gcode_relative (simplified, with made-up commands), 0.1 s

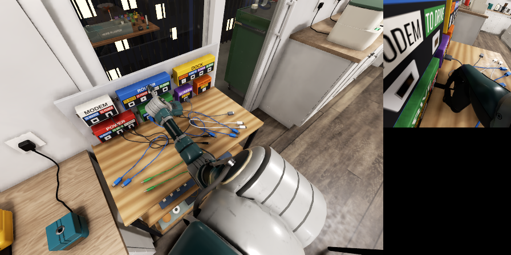R 553 -466 50, 40 -13 -91, -34 -94 -1, 0, tips 15 39 107, 19 53 109, 6 46 63, -10 43 56, -22 42 51. Base. Head -52 52. Camera 93 -62 673, 39 -49 -78, -78 -62 0

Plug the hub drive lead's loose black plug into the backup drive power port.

G91 G1 X-2.4 Y0.1 Z-0.4
M100 (thumb) -0.3 -2.1 2.1
M100 (index) -0.5 1.7 2.0
M100 (base) 0.2 0.0 0.1
